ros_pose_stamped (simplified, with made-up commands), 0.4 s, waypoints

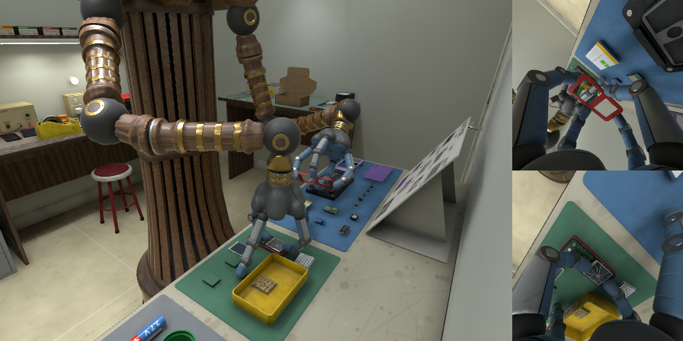R 722 5 10, 0 0 -100, 93 36 0, 37, tips 0 -28 162, 136 0 165, 0 29 162, -132 0 169. L 614 214 99, 38 -73 -57, -19 54 -82, 41, tips 0 30 178, 62 1 178, 1 -31 178, -61 0 178. Camera 1220 -337 484, -79 45 -41, 49 87 1
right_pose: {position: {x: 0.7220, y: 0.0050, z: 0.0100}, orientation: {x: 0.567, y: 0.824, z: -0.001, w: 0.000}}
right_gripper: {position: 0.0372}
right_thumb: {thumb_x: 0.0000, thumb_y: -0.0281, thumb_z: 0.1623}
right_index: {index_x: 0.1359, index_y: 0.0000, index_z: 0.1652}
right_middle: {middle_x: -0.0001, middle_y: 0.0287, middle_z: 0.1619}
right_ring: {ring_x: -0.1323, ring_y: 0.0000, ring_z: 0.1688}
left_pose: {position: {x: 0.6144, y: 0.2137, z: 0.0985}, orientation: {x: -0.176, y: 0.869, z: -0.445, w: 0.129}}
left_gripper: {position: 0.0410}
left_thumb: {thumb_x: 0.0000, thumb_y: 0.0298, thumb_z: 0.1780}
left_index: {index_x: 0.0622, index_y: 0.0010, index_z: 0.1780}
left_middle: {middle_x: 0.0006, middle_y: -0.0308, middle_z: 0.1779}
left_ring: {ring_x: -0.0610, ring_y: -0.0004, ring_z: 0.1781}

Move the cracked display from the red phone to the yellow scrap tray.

right_pose: {position: {x: 0.7218, y: 0.0052, z: 0.0319}, orientation: {x: 0.567, y: 0.824, z: -0.001, w: 0.000}}
right_gripper: {position: 0.0226}
right_thumb: {thumb_x: 0.0000, thumb_y: -0.0108, thumb_z: 0.1498}
right_index: {index_x: 0.1227, index_y: 0.0000, index_z: 0.1737}
right_middle: {middle_x: -0.0001, middle_y: 0.0028, middle_z: 0.1434}
right_ring: {ring_x: -0.1260, ring_y: 0.0000, ring_z: 0.1725}
left_pose: {position: {x: 0.6146, y: 0.2137, z: 0.0985}, orientation: {x: -0.175, y: 0.869, z: -0.445, w: 0.129}}
left_gripper: {position: 0.0258}
left_thumb: {thumb_x: 0.0010, thumb_y: 0.0026, thumb_z: 0.1635}
left_index: {index_x: 0.0092, index_y: -0.0001, index_z: 0.1550}
left_middle: {middle_x: 0.0006, middle_y: 0.0131, middle_z: 0.1479}
left_ring: {ring_x: -0.0080, ring_y: -0.0004, ring_z: 0.1551}
